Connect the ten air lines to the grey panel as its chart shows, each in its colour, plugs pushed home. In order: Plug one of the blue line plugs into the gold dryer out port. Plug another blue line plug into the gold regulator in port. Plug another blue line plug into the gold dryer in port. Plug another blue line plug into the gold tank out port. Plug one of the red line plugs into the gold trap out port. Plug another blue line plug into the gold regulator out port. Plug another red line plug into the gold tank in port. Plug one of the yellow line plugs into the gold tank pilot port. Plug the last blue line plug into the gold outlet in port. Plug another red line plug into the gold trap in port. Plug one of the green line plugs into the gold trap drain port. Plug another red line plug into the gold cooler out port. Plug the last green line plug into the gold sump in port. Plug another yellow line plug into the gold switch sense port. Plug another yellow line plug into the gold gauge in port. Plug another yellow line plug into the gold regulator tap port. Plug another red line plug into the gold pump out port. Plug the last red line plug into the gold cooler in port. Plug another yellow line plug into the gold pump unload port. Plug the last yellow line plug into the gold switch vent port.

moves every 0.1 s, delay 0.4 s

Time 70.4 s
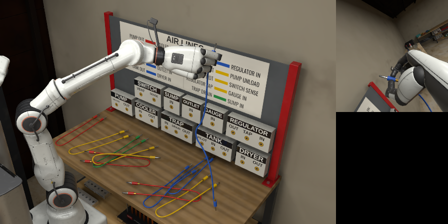C532 R544630554575531559565485426001t525550654i526579656m509564589r485560580l469560573e386667511

R466503542499488500500
R465503543500487500500
R464505545500486500500
R463505547499486500500
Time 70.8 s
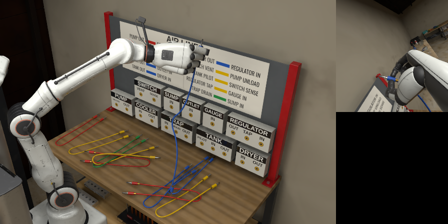C532 R532630567569530566572484432001t525550654i526579656m509564589r485560580l469560573e380668507

R462507550498485501500
R461508551498485501500
R462510552499485501500
R464513553498485501500
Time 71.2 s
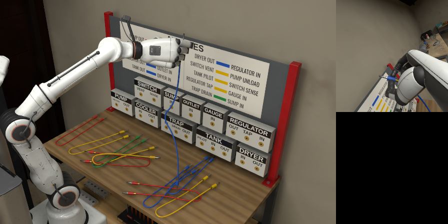C532 R516632586557530577582483446001t525550654i526579656m509564589r485560580l469560573e377670501

R472523552496486502500
R484533545494489503500
R509540521494497504500
R532543495494504505500
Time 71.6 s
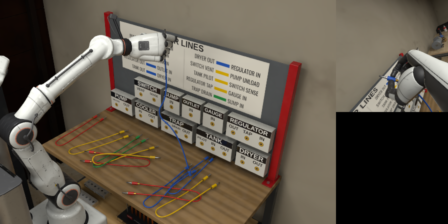C532 R499635609541532585591482463001t525550654i526579656m509564589r485560580l469560573e380670495

R545542477494508504500
R547537471494510503500
R547535468494512503500
R547535466494512503500
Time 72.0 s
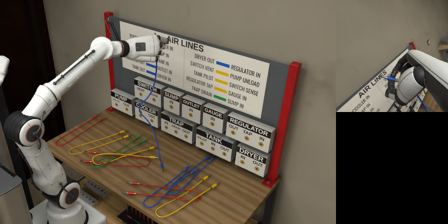C532 R492648626529540587595483475001t525550654i526579656m509564589r485560580l469560573e385669497

R547535466494512504500
R546535466495512504500
R546536467495511504500
R546537467494511504500
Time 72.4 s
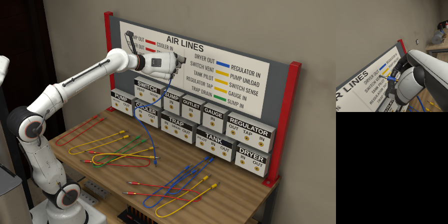C532 R512666614538549579592486464001t525550654i526579656m509564589r485560580l469560573e385668503

R545538467494511504500
R543540468495510504500
R542542469495510505500
R541545470494509506500
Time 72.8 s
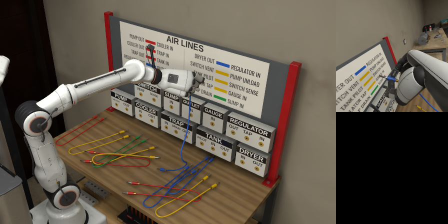C532 R533682600546557568587489452001t525550654i526579656m509564589r485560580l469560573e390667509

R538547472495508506500
R537550473495508506500
R534552476495507506500
R532555479495506506500
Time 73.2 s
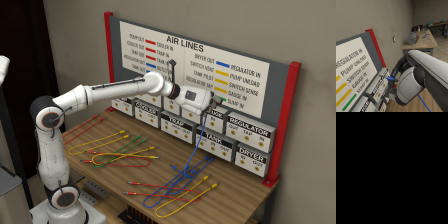C532 R552700586550565557580491441001t525550654i526579656m509564589r485560580l469560573e400666516

R529558482495505506500
R527559485495504506500
R525560488496503506500
R523560492496502506500
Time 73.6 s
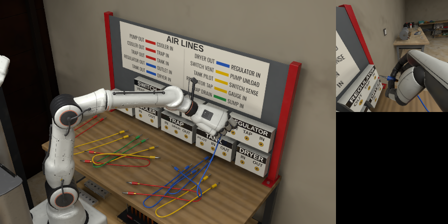C532 R568723574547574548575494434001t525550654i526579656m509564589r485560580l469560573e415668522

R521559495496502506500
R519556498497502505500
R518554502497501504500
R518550506498500504500
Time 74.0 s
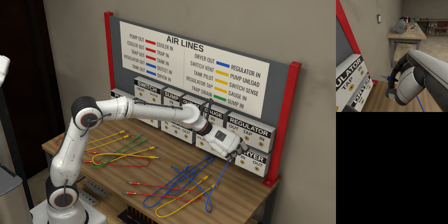C532 R579749567541581540572497431001t525550654i526579656m509564589r485560580l469560573e431674527

R519545511498499503500
R519541515498499501500
R520534522499499499500
R521526525500498498500t503515494i502487494r500501499
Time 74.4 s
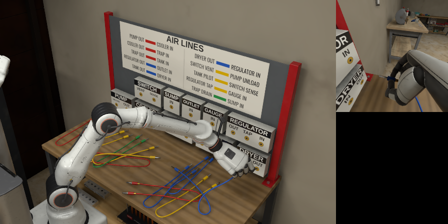C532 R588774566534587536571501430001t525550654i526579656m509564589r485560580l469560573e448683532

R519517523500498498500
R513509517501499498500
R506502510501499498500
R501499503
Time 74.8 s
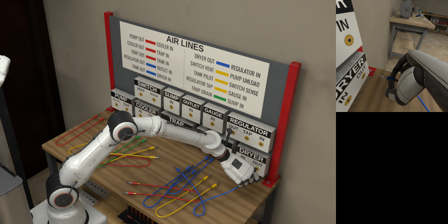C532 R596793573531589534573502431001t525550654i526579656m509564589r485560580l469560573e460696537

hold
R499498500500500499500
hold
hold
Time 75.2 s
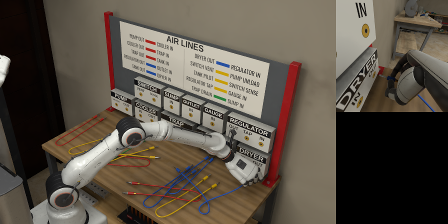C532 R603799580531588536574501433000t526550655i526579657m509564589r486561579l469560572e466704541

hold
hold
R499498500
hold
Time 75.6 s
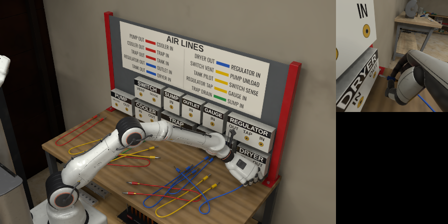C532 R603798580532588536574500433000t526550655i526579657m509564589r486561579l469560572e466704541

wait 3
R502498503500497500500
R504498507499495501500
R505499508499496501500t501514493i503487493
R504499508
R502499505
hold
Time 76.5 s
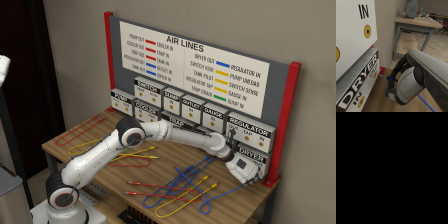C532 R603798581532588536575500434000t526550655i526579657m509564589r486561579l469560572e466704541

hold
hold
hold
R500497502
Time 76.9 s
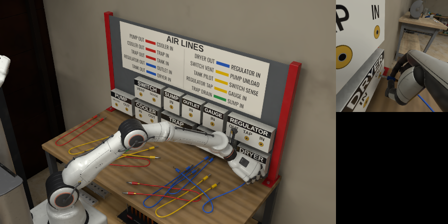C532 R605798584529589536578501437000t526550654i527579657m509564589r486561579l469560572e468707542

R501496505
R502497506
R503499506
hold
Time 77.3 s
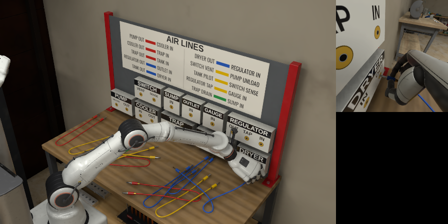C532 R605798584529588536578501437000t526550654i527579657m509564589r486561579l469560572e468707542

R501498503
hold
hold
hold
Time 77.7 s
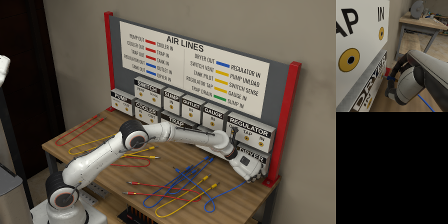C532 R607798586529589536577501437000t526550654i527579656m509564589r486561579l469560572e469709543

Rt502518491i502483490
Ri502482490
R500498503t502520490i502481489
R502497506t502520490
R503498508
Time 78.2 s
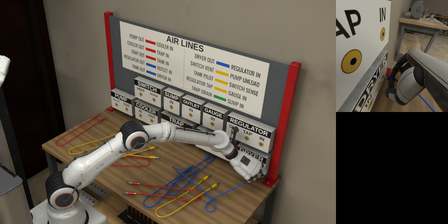C532 R607798586529588536578501437000t525550654i527579656m509564589r486561579l469560572e469709543

R503499507
R504498508
R505498510
R507499511
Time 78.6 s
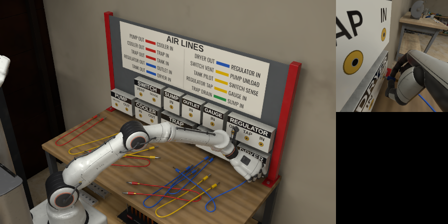C532 R608798587529588536578501437000t525550654i527579656m509564589r486561579l469560572e469710544

R507499512
hold
R503500507
hold
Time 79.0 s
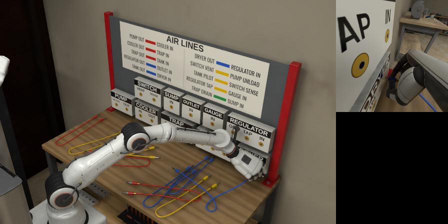C532 R608798588529588536577501437000t522550654i526579656m509564589r486561579l469560572e470712545

hold
R500499502t503510496i502490496
R499498500t499500500i500499500
Rt500499500i500501500
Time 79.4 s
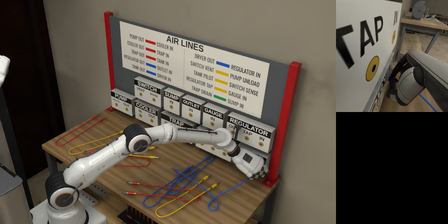C532 R610798591529588537577501437000t521550654i526578655m509564589r486561579l469560572e471715546

Rt501499499i500501499
Rt501499499i500502499
Rt501498500i500502500
Rt502495501i499508500m500499506r500500504l501497503
Ri499508501m500498510r500498505l500498504
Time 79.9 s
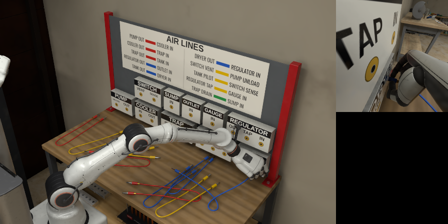C532 R610797591529588537578500437003t520548654i526580656m509564589r486561579l469560572e471714546

Rt502499501i499505501m500498511r500497510l501497508
R498499499t502501500m500500508l500499505
Rm500500503r500500505
R499499499t501501500m500500503r500500503l501500502
